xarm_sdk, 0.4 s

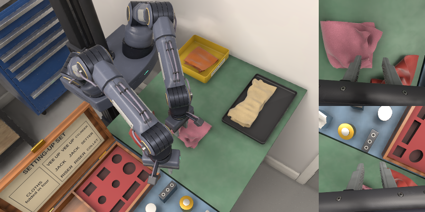R 609 -323 182, 0 0 -100, -87 -50 0, 30. L 529 -129 86, 0 0 -100, -9 -100 0, 40. Camera 889 -548 1091, -41 38 -83, 78 62 -10
right.set_servo_cartesian([609.1, -322.8, 181.9, 179.9, -0.1, -59.9])
right.set_gripper_position(231)
left.set_servo_cartesian([529.5, -129.3, 86.0, 179.9, 0.0, -5.3])
left.set_gripper_position(311)

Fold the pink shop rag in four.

right.set_servo_cartesian([609.2, -322.6, 181.9, 179.9, -0.1, -59.9])
left.set_servo_cartesian([530.7, -127.8, 85.6, 180.0, 0.1, -9.1])
